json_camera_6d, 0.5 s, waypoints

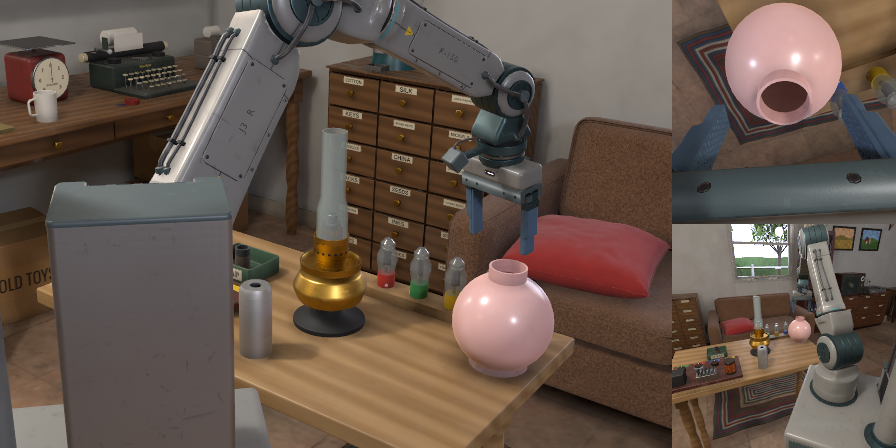R 243 16 1263, 8 90 44, -62 -30 72, 89. Base. Camera 1460, 3 -93 -36
{"arm": {"position": [0.243, 0.016, 1.263], "rotation": [-0.780, 0.325, -0.534, -0.621, -0.299, 0.725], "gripper": 0.089}, "base": [0.000, 0.000, 0.000]}

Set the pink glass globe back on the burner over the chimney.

{"arm": {"position": [0.260, 0.045, 1.287], "rotation": [-0.781, 0.323, -0.534, -0.620, -0.298, 0.726], "gripper": 0.089}, "base": [0.000, 0.000, 0.000]}
